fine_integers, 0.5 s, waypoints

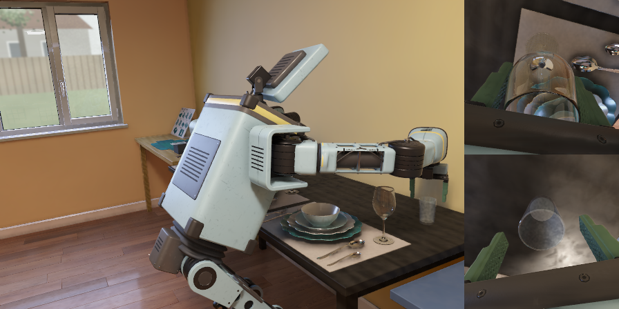R 642 -295 101, 2 1 -100, 49 -87 0, 90. L 404 208 155, 0 0 -100, -100 0 0, 70. Base. Camera -519 -1142 566, 42 89 -21, 90 -44 -7
64214,-29480,10056,-30307,-7957,-308,8983,40361,20784,15486,22195,-22219,17,7017,0,0,0

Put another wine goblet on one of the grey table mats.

64227,-29513,5274,-30313,-7970,-311,9044,40396,20795,12662,22286,-22123,34,6145,0,-4,-1
